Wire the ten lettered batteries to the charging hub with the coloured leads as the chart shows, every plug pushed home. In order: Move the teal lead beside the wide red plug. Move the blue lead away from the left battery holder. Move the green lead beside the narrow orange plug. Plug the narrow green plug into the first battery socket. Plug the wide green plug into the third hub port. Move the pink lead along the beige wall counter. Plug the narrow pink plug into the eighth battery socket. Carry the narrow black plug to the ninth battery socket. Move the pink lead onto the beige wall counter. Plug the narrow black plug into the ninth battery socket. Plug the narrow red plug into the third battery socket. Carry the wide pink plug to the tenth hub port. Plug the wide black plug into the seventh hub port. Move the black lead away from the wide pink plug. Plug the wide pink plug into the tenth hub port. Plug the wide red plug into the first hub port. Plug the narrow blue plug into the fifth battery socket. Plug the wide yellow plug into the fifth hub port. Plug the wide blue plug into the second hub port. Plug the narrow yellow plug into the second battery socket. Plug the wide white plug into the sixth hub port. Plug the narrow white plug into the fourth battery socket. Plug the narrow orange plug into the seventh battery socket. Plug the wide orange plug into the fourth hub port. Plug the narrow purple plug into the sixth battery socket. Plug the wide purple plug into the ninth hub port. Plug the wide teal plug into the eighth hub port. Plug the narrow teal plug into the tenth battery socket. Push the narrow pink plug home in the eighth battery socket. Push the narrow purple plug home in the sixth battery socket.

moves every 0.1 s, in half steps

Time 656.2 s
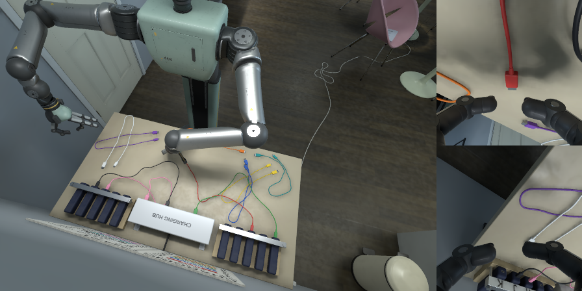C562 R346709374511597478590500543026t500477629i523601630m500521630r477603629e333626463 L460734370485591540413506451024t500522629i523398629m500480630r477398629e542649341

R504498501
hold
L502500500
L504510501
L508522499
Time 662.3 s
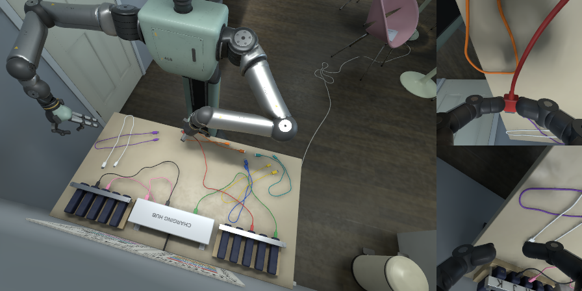C562 R346709374511597478590500543026t500477629i523601630m500521630r477603629e333626462 L474725387463590522462507408010t500516629i523399631m500488631r477398630e570651349

L493478469500428500500
L496480463500430500500
L496482459500430500500
L497484455500428500500
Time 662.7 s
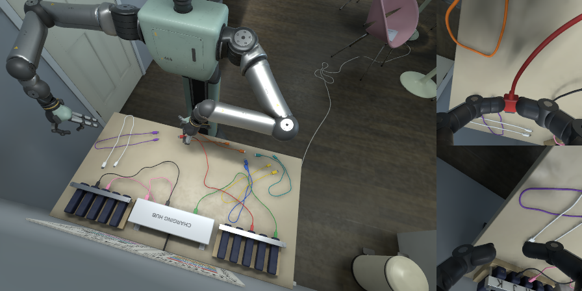C562 R346710374511597478590500543026t500477629i523601630m500521630r477603629e333626462 L472721378458591500514506401010t500516629i523399631m500488631r477398630e569650349

L500486449500428500500
L504486448500430500500e454472473
L511490441502430500500e452444470
L518494434500432500500e448422470
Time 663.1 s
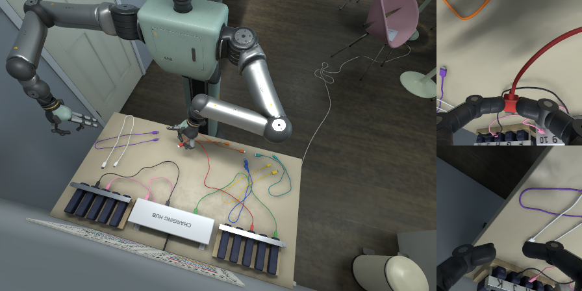C562 R346710374511597478590500543026t500477629i523601630m500521630r477603629e333626462 L472718365464591478563507423010t500516629i523399631m500488631r477398630e560643344

L528498425500430500500e453412475
L537502417500430500500e466418483
L544504410500432500500e479432493
L551506409500440500500e498450500
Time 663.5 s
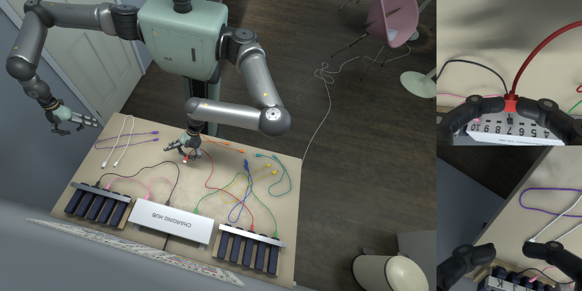C562 R346710374511597478590500543026t500477629i523601630m500521630r477603629e333626462 L479719346480590462593506465010t500516629i523399631m500488631r477398630e553626340

L556510410500456500500e533478509
L562512412500470500500e562506518
L565516419500484500500e577522526
L567518421
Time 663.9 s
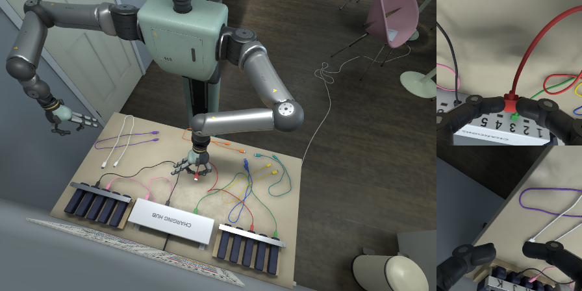C562 R346710374511597478590500543026t500477629i523601630m500521630r477603629e333626463 L492722327490590459599506489010t500516629i523399631m500488631r477398630e565625344

L562516427
L559516430
L548516439498504498500
L537516445498510498500
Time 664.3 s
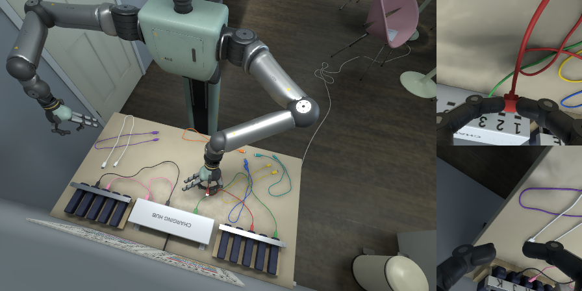C562 R346709374511597478590500543026t500477629i523601630m500521630r477603629e333626463 L504726311490591459599506488010t500516629i523399631m500488631r477398630e578628350

L530524438500522498500
L532532426500528498500e513510508
L518526438500522500500e496504497
L503516456498512500500
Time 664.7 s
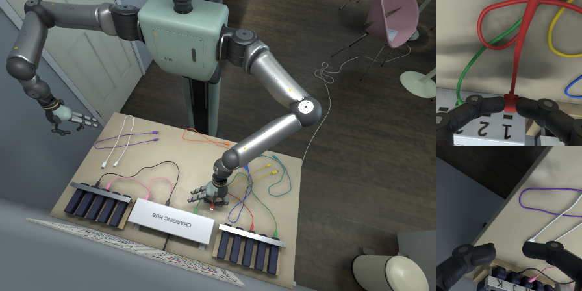C562 R346709374511597478590500543026t500477629i523601630m500521630r477603629e333626463 L509732297484591462596505472010t500516629i523399631m500488631r477398630e580630352

L495508481
hold
hold
hold
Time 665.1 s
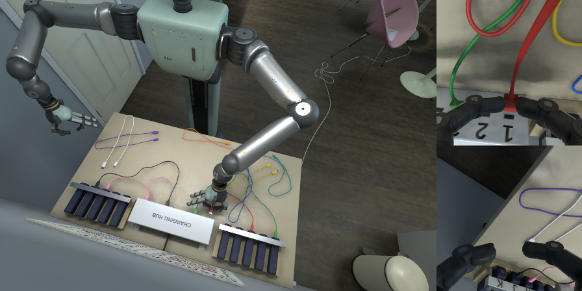C562 R346710374511597478590500543026t500477629i523601630m500521630r477603629e333626463 L508733294484591461595504470010t500516629i523399631m500488631r477398630e579630351

hold
hold
L499500494506498499500
L496500489510498500500
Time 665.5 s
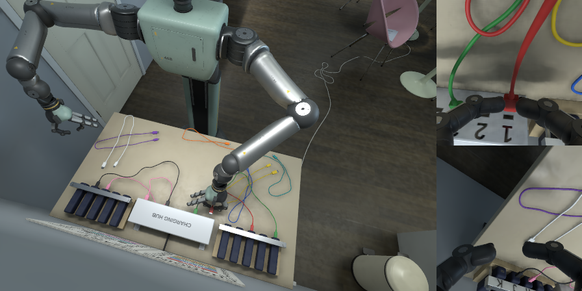C562 R346709374511597478590500543026t500477629i523601630m500521630r477603629e333626462 L508733294484592463596505471010t500516629i523399631m500488631r477398630e578630350

L494498487508498499500
L498498488
L498498490
L498498490
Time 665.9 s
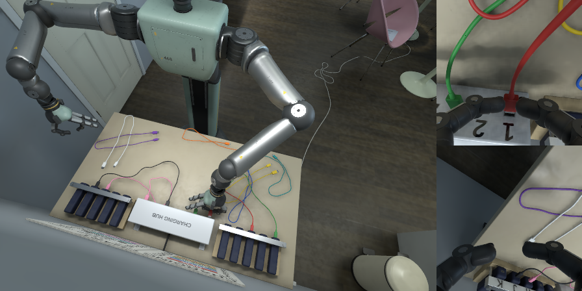C562 R346710374511597478590500543026t500477629i523601630m500521630r477603629e333626463 L506733291485593466596505472010t500516629i523399631m500488631r477398630e574630348

L498498488
L498498484500502500500
L497496479
L496496475
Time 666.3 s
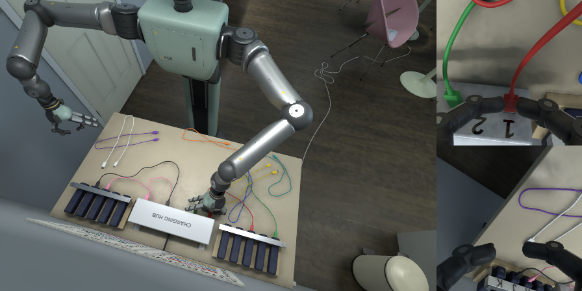C562 R346709375511597478590500543026t500477629i523601630m500521630r477603629e333626462 L506733289485593467596505471010t500516629i523399631m500488631r477398630e573630347

L495496477
L495496481r500496496
Lr500495495
hold
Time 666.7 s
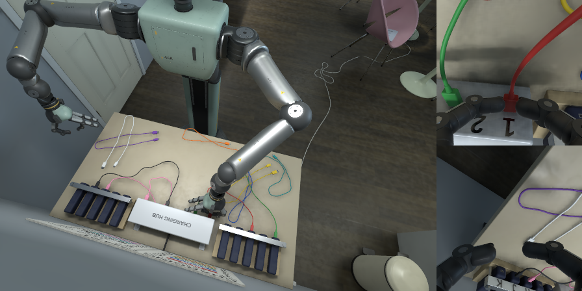C562 R346709375511597478590500543026t500477629i523601630m500521630r477603629e333626462 L506733288485593467595505470010t500516629i523399631m500488631r477397629e572631347

L496496487
L498496490
L498496490498498502500
hold
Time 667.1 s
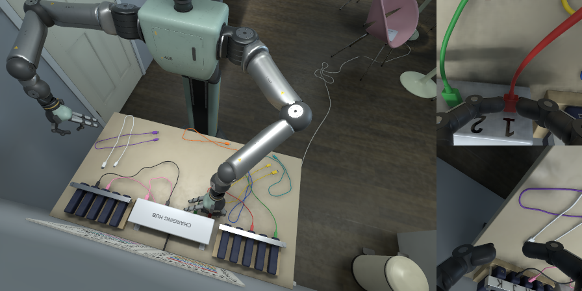C562 R346709374511597478590500543026t500477629i523601630m500521630r477603629e333626462 L506733288485593467595505470010t500516629i523399631m500488631r477394626e572631347

hold
L499496494t500490494m500516491r500501500
L498496498t500500499m500501500
L500496500t500501500m500499500
L500492500r500498499
